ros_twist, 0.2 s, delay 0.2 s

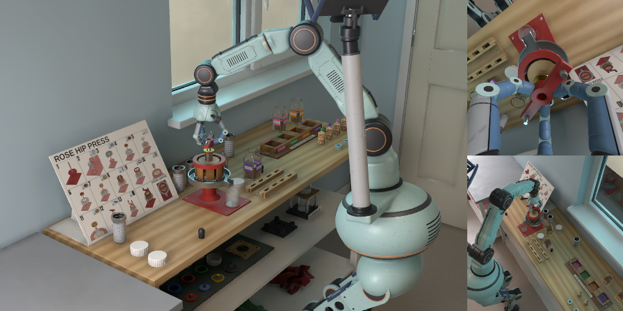R 480 211 213, 0 0 -100, 85 52 0, 26, tips 0 -26 133, 16 9 132, -16 8 132. Base. Camera -819 1816 1041, 55 -74 -39, -80 -60 1

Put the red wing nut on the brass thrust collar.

twist: {linear: {x: 0.004, y: -0.008, z: -0.001}, angular: {x: 0.02, y: -0.03, z: -2.02}}
gripper: {position: 0.011}
thumb: {thumb_x: 0.000, thumb_y: 0.000, thumb_z: 0.000}
index: {index_x: 0.000, index_y: 0.000, index_z: 0.000}
middle: {middle_x: 0.000, middle_y: 0.000, middle_z: 0.000}
cmd_vel: {linear: {x: 0.000, y: 0.000}, angular: {z: 0.00}}
